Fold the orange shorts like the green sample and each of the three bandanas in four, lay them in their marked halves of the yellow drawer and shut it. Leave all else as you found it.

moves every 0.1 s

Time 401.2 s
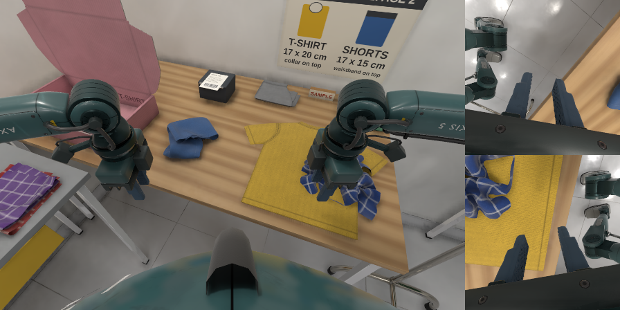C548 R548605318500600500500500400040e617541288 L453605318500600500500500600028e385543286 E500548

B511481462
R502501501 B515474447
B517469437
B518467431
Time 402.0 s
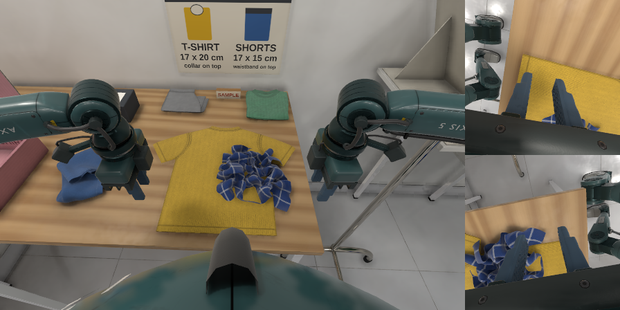C548 R548605318500600500500500400040e616541288 L453605318500600500500500600028e384543286 E500548

B507487473
hold
hold
hold
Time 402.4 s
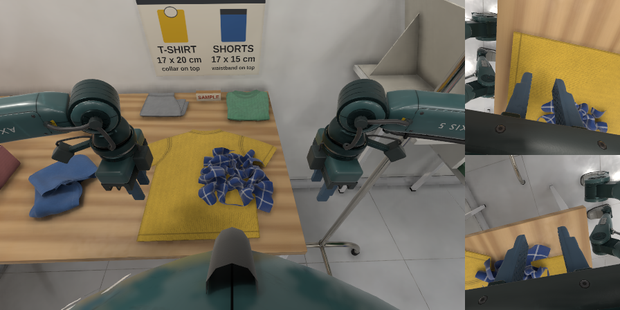C548 R548605318500600500500500400040e617541288 L453605318500600500500500600028e385543286 E500548

hold
hold
hold
hold
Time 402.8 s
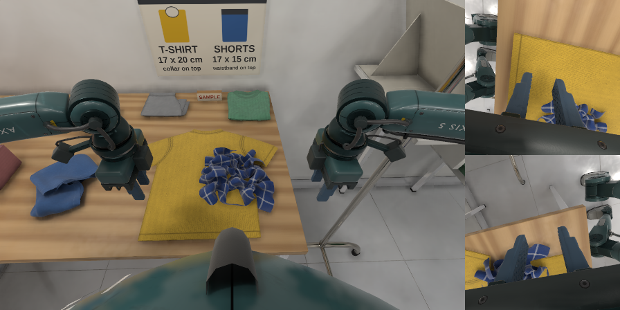C548 R548605318500600500500500400040e617541288 L453605318500600500500500600028e385543286 E500548

R496502502500500501503 L505502502500500499514
R492505504500500502500 L511505505500500498500
R486508506500500503500 L518508508500500497500
R482510508500500503500 L523510510500500497500
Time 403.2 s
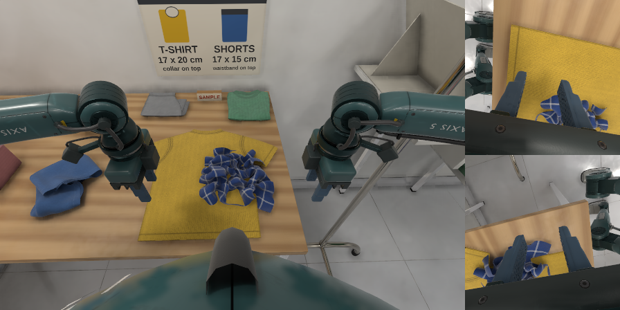C548 R545606320498600500500500400043e615542290 L458607320503600500500500600042e387545289 E500548

R479512510500500504500 L527511512500500496500
R478513511500500505500 L529512513500500495500
R477513510500499505500 L529513514500499495500
R477513510501499505500 L529513513500499495500
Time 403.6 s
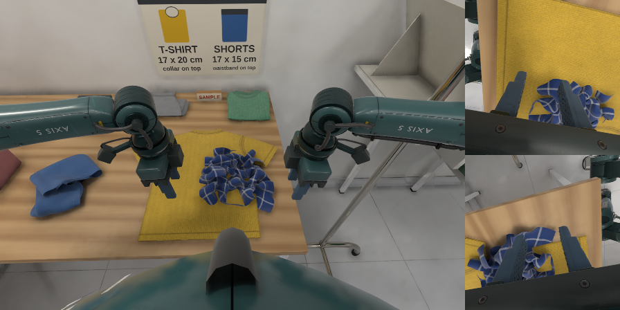C548 R536612324491600499500499400043e609546295 L469612325509600500500500600042e395549296 E500548

R478512510501500505500 L528512512501500495500
R480511509500500504500 L526511511501500496500
R485508507500500503500 L520508509500500497500
R489506505500500502500 L514505506500500498500
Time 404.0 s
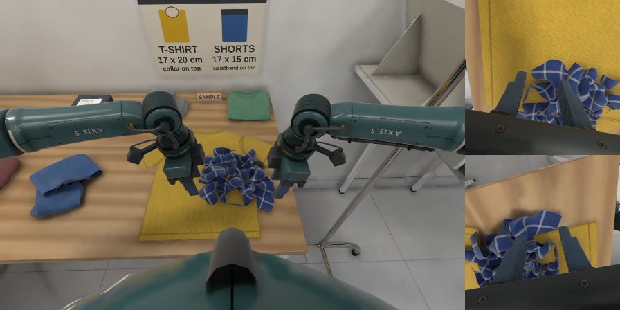C548 R528616327486599499501499400043e604550299 L479616329514599500499500600042e403553301 E500548

L507502503
R498501501
R500500500 L500500500500500499500
L500500500
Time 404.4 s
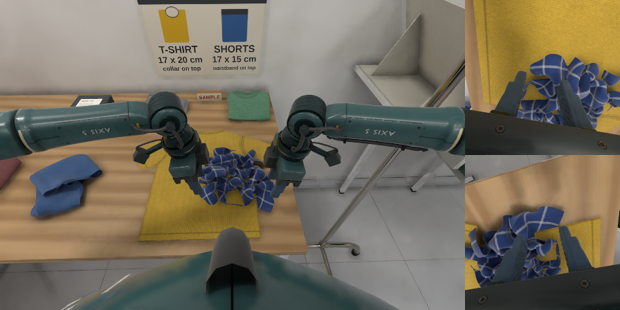C548 R526617328485599500501500400043e602551300 L482617330515599500499500600042e404554301 E500548

hold
R500501500500500501497 L500501500500500500504
R500504500500502500500 L500503501
R500507500500504500500 L501507501
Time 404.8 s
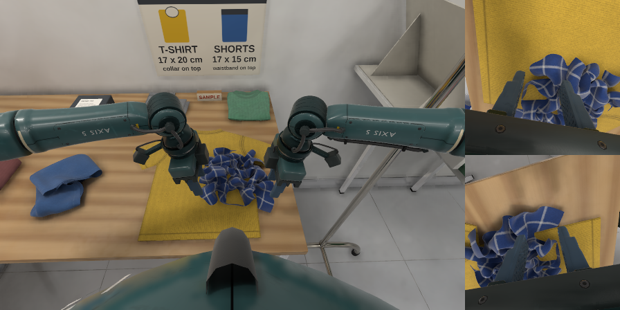C548 R526618328484599500499500400040e603551299 L482618330516599500499500600046e404554301 E500548

R500512499500507500500 L502512501
R500517499500510500500 L503516501
R499520500501511499500 L504518502
R499521500501511499500 L504519502
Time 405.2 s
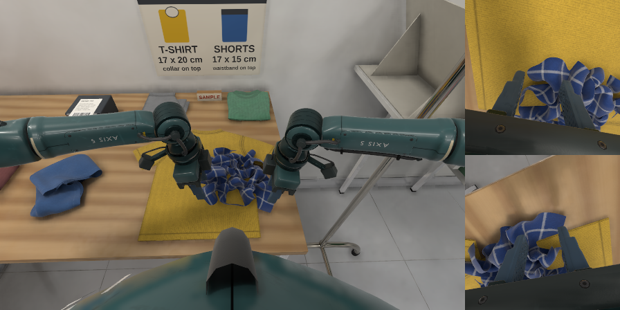C548 R526624328485599502486500401040e602554299 L483624331516599500500500600046e406557302 E500548

R499520500500511500500 L504519502
R500518499500511500500e497507500 L504517501
R500514499500508499500 L502513501
R499510500500505500500 L501509501
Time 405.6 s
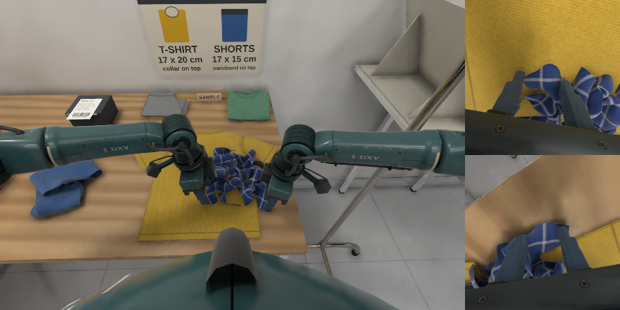C548 R525632328486599504472500404040e600558299 L485631331516599500500500600046e408560302 E500548

R499505500500503500500 L501505501
hold
R500500500
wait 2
R500501500 L500501500
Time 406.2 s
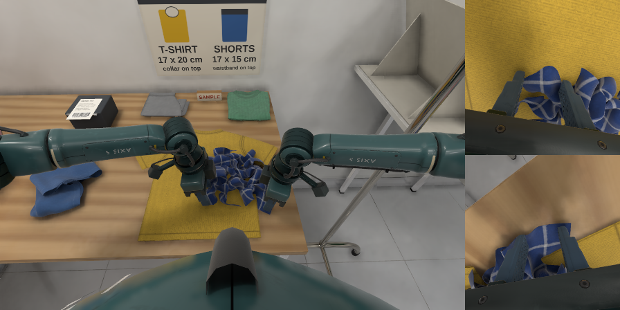C548 R525633328486599504469500405040e600559299 L485632332516599500499500600046e409561302 E500548

R500502500 L500502500
R500503500 L500503500
R500503500 L500503500
R500503500 L501503500
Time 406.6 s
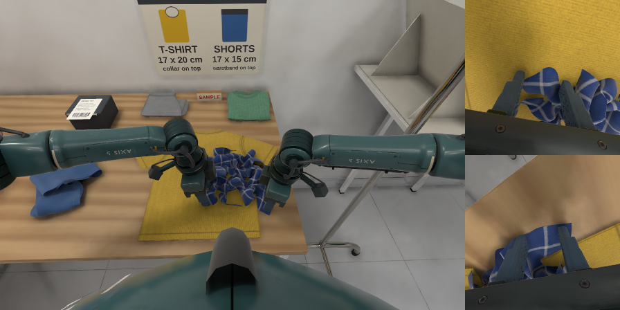C548 R525634328486599504469500405040e600559299 L485633332516599500499500600046e409562302 E500548

L501503500
L501503500
L500503500
L500503501
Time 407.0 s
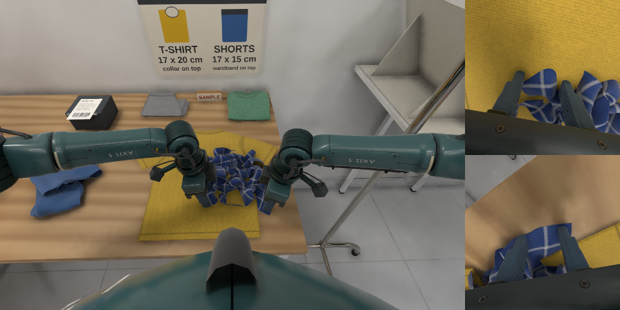C548 R525634328486599504470500405040e600559299 L485634332516599500500500600046e409562302 E500548

L500503501
hold
hold
R500503500500500500497 L500502500501500501497
R500503500500500500508 L500502500501500501508
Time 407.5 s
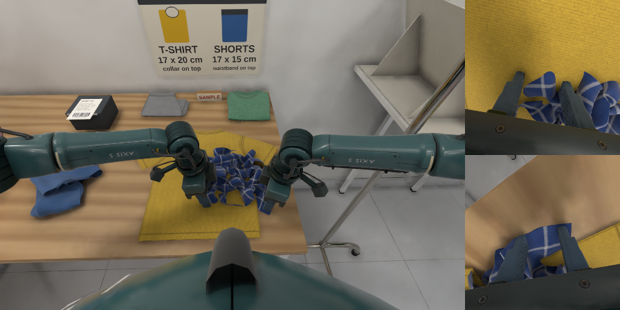C548 R525634328486599504470500405037e600559299 L485635332515599500500500600043e410562302 E500548

R500503500501500500497 L500503500500500500497
hold
R501503500500500500497 L500503501500500500497
hold
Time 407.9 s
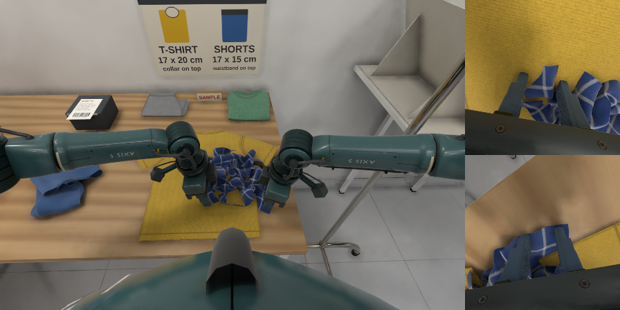C548 R525634328486599504470500405031e600559299 L486635332515599500500500600038e410562302 E500548

R501503501500501500497 L500503501500500500497
hold
R500503501500500500497 L500502500501500500497
hold
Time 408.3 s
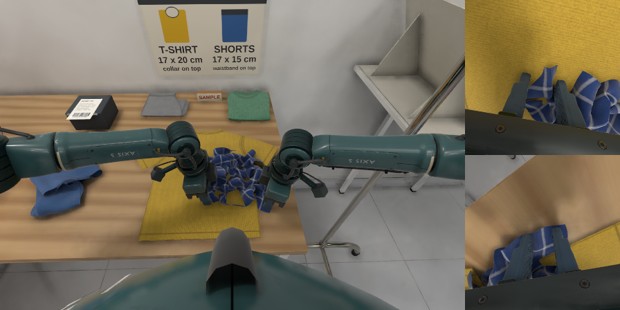C548 R525634328486599504469500405026e600559299 L486635332515599500500500600032e410562302 E500548

R501503500500500499497 L499503500500500500497
hold
R501503500500500500497 L499503501500499500497
hold
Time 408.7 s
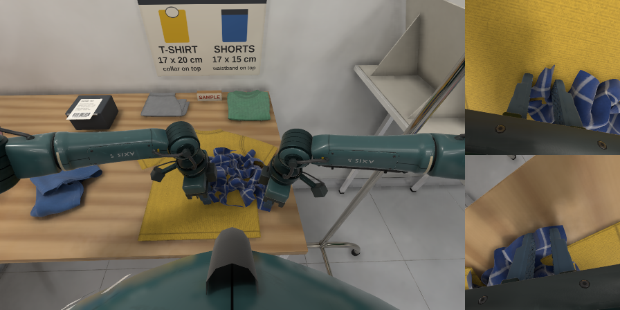C548 R525634328486599504470500405020e600559299 L486635332515599500500500600026e410562302 E500548

R501504500500500500497 L500503501500500500497
hold
R501503500500500500497 L499503500500500500497
hold
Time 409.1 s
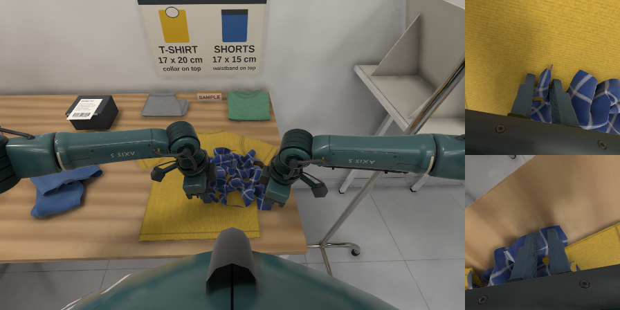C548 R525634328486599504470500405015e600559299 L486635332516599500500500600020e410563302 E500548

R501504500500500500497 L499503500500500500497
hold
R501503501500501499497 L499504501500500500497
hold
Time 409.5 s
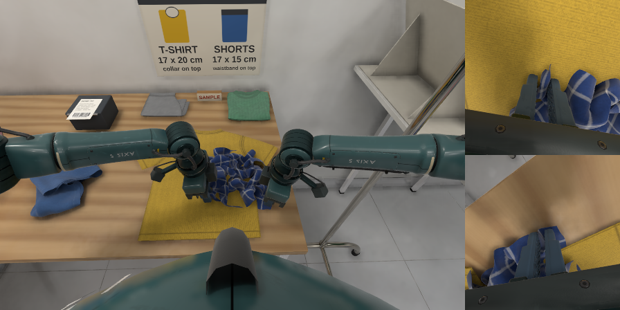C548 R525634328486599504469500405008e600559299 L486635332516599500500500600015e410563302 E500548

R500503501500500500497 L499503500500500500497
hold
L500503501500499500497
hold
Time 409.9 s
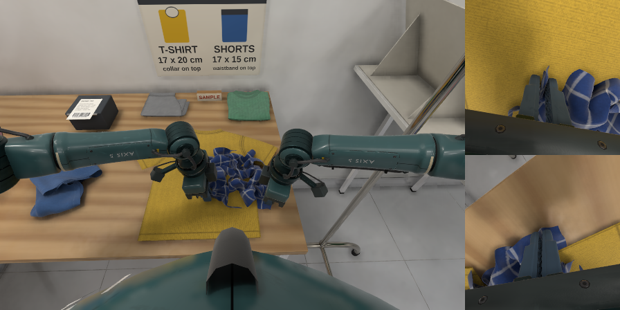C548 R525634328486599505470500405002e600559299 L486635332516599500500500600009e410563302 E500548

L499504500500500500497
R500504499500500500496 L499503500
hold
R500503499
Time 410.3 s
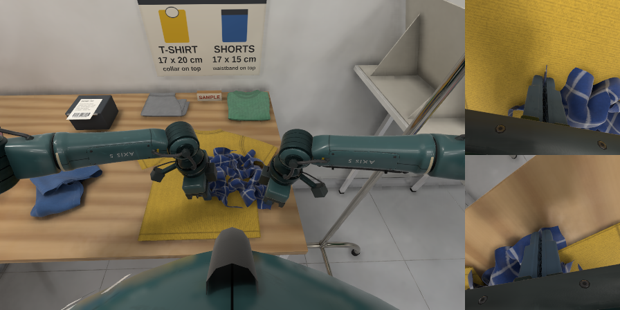C548 R525634328486599505470501405002e600559299 L486635332516599500500500600003e410563302 E500548

R500503499499500500508
L499504500
hold
R500504500 L499503500
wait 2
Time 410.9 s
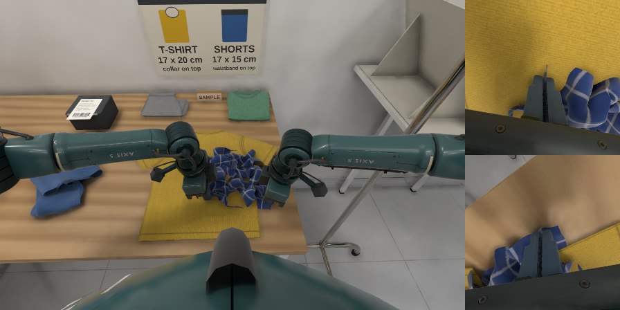C548 R525634328486599504470500405002e600559299 L486635332516599500500500600003e410563302 E500548

R500503499
hold
L499504500
hold
hold
R501503500500500500504 L499504500500500501497
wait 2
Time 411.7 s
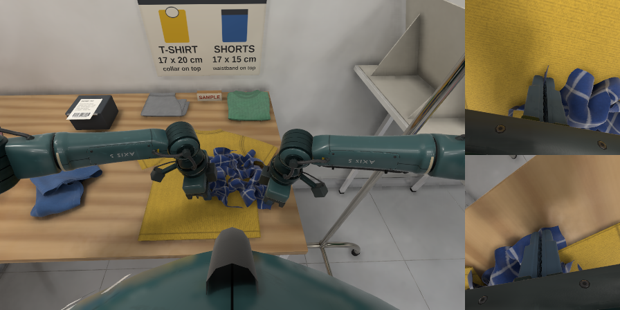C548 R525634328486599505470500405002e600559299 L486635332516599501500499600002e410563302 E500548

L499504500500500500504
hold
hold
R501498500 L499499500
R501492501500499499500 L498493500500500501500
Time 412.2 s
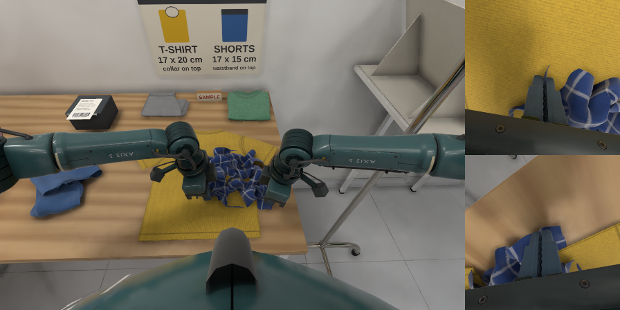C548 R525633328487599505470500405002e600559299 L485634331515599501500499600002e409562302 E500548

R500484504501498499500 L498483500501500501500
R501477505501497499500 L497476500501499501500
R502473505501496499500 L496473500502499502500
R502471505502495498500 L496472500502500502500
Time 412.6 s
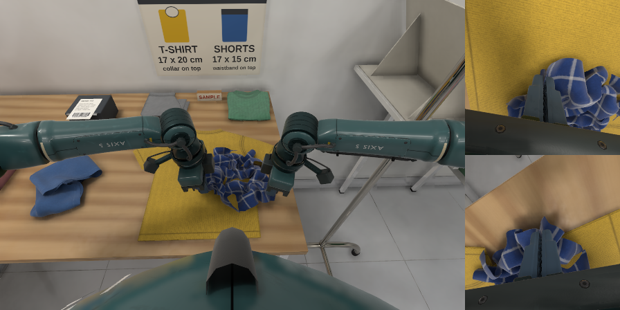C548 R526623330488599506475503403002e601554300 L484624332513599503499497600002e408558302 E500548

R502471506502496498500 L495470500502500502500
R502471507502496498500 L495471499502500502500
R503472507504496498500 L494472500504500502500
R503472506506496497500 L494472502507499502500
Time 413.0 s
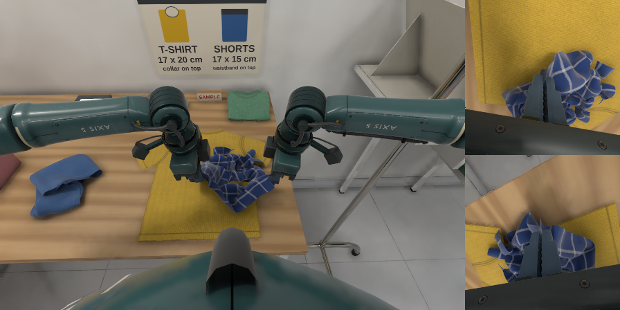C548 R527611332490599511481509402002e602548300 L482612332511599508499492600002e405552302 E500548

R503471506508496497500 L494471503508499503500
R504471507508496496500 L493472503508499503500
R504472507508496496500 L493472505508500503500
R503472507508496497500 L493472506508500503500
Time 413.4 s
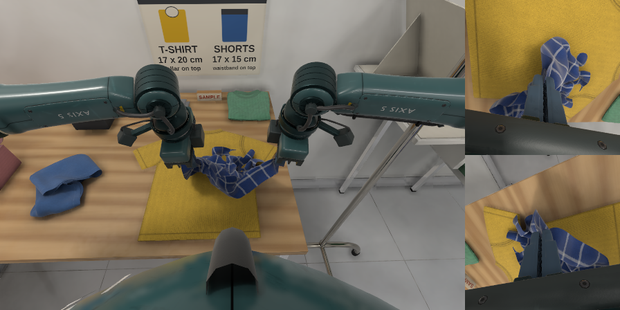C548 R528599335495597522488521403002e603542300 L479600334507598521499479598002e403545302 E500548

R504473508507497497500e502482499 L492472507508499503500e499492499
R505473508507497496500 L491473508508499503500e495482498
R505473508508496496500 L491474510508499502500
R505473508508496497500 L491473510508499502500
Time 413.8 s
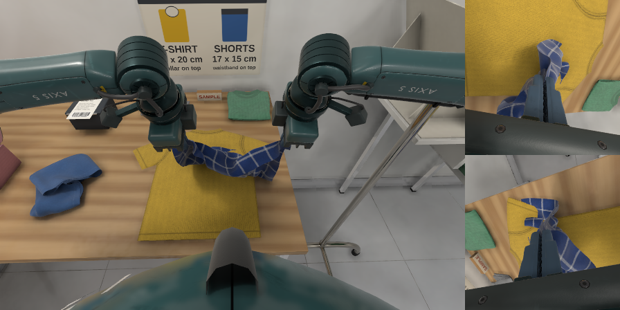C548 R530589338498595531493531405002e604535300 L475589337503595531498469595002e401538301 E500548

R505474508507496497500 L491474510508500503500
R505477507507497497500 L491477509507500503500
R504482505506498497500 L493482508505500502500
R503488503504498498500 L495488506504499501500
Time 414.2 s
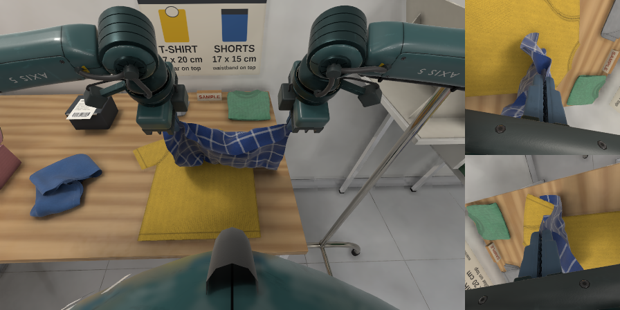C548 R532578341500591541499541409002e605531299 L472579341500591541500459591002e399534300 E500548

R501494502 L497494503
hold
hold
R500500500
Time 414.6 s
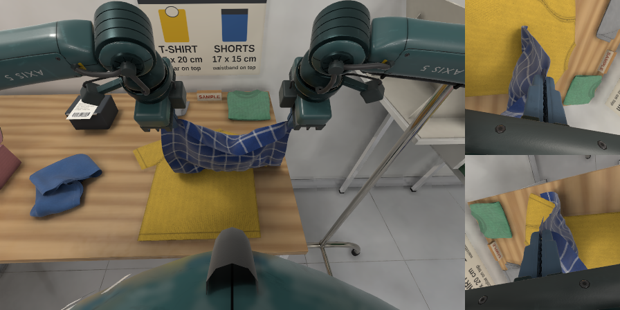C548 R533577342500591542500542409002e605530298 L471578342499591542499458591002e399533299 E500548

hold
hold
hold
hold
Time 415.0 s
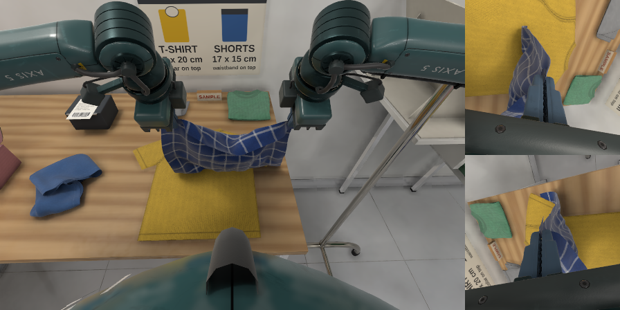C548 R533577342500591542500542409002e605530298 L471578342499591542499458591002e399533299 E500548

hold
hold
hold
hold
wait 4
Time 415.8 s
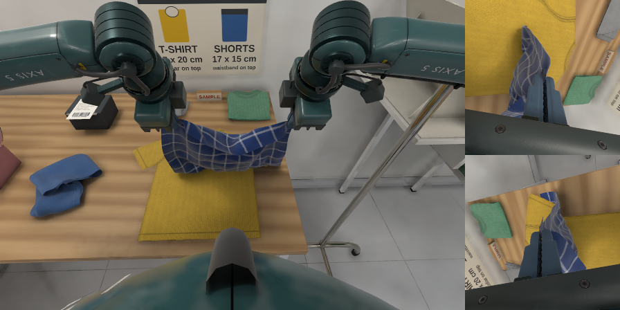C548 R533577342500591542500542409002e605530298 L471578342499591542499458591002e399533299 E500548

R500495502502500500500 L500496502502500500500
R501490504504500500500 L500490504504500500500
R502483505506500500500 L499483505507501500500
R503479507508500500500e505489495 L499479507509501500500
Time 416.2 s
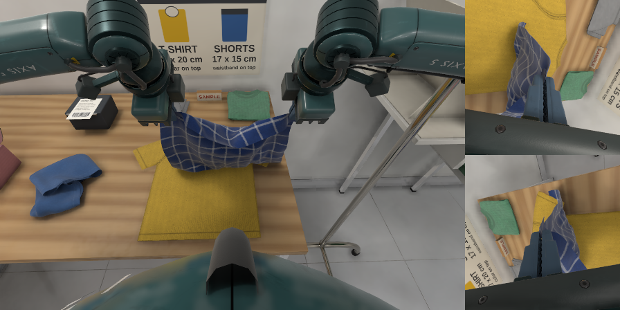C548 R533572343500588548500548412002e605529298 L471573343500588548500452588002e398532299 E500548

R503475509510500500500 L499475508510500500500
R504473509511500500500 L499473509510500500500
R504472509511500500500 L498473509511500501500
R503472510511500500500 L498473510511500501500
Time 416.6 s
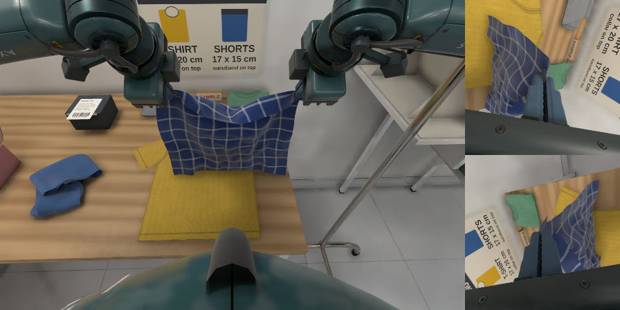C548 R535561347500579561500561421002e607524296 L471562347499579561500439579002e398528298 E500548

R503473510511500500500 L499473509511500500500
R504473509511500500500 L499473509511500500500
R504474509510500500500 L499474509511500500500
R503477508509500500500 L499476508509500500500
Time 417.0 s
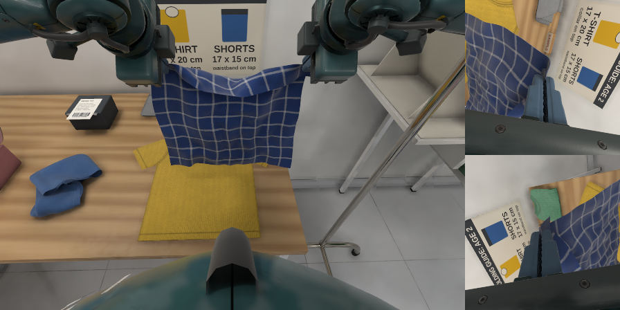C548 R536550352500569572500572431002e608521294 L470550351499569573500427569002e397525297 E500548

R502482506507500500500 L499482506507500500500
R501487504505500500500 L499488504505500500500
R501493503503500500500 L500493502503501500500
R500498501 L500497501
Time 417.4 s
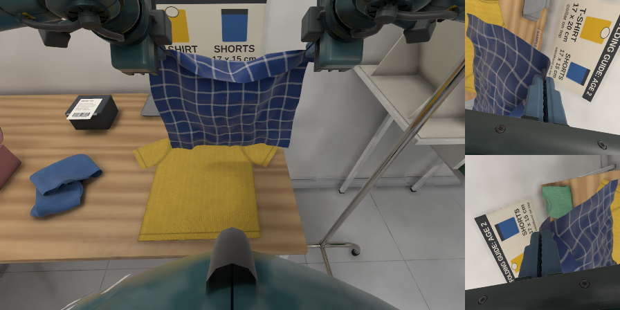C548 R537545353500564577500577436002e609520293 L470546353500564577500423564002e397523296 E500548

hold
hold
hold
hold
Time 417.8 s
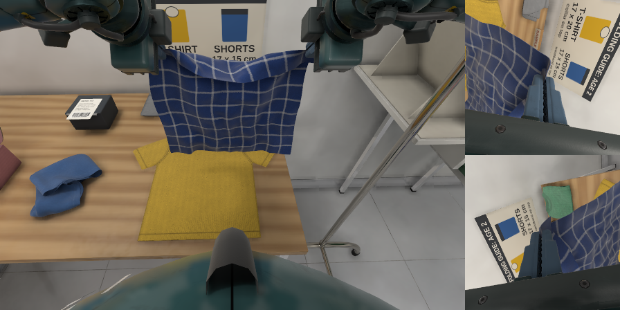C548 R537545353500564577500577436002e609520293 L470546353500564577501423564002e397523296 E500548

hold
hold
hold
hold
